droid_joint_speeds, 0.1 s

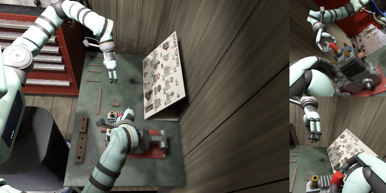R joints 92 47 -46 89 131 -83 43, 517 3 1085, -36 32 -87, 61 79 4, 9, tips 15 24 90, 15 53 92, 5 38 53. L joints 85 89 -49 113 144 -67 -5, 474 187 1082, 8 -19 -98, -37 91 -21, 31, tips 13 -18 105, 20 -61 105, 5 -61 105. Torso joints 179. Base. Camera 512 -331 1797, 12 51 -85, 99 -2 13

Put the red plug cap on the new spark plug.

[0.00, 0.00, 0.00, 0.00, 0.00, 0.00, 0.00, 0.86, 0.000, 0.000, 0.000, -0.002, 0.014, 0.001, 0.000, 0.000, 0.000, 0.00, 0.00, 0.00, 0.00, 0.00, 0.00, 0.00, 0.61, 0.000, 0.000, 0.000, 0.000, 0.000, 0.000, 0.000, 0.000, 0.000, 0.000, 0.000, 0.000, 0.00]
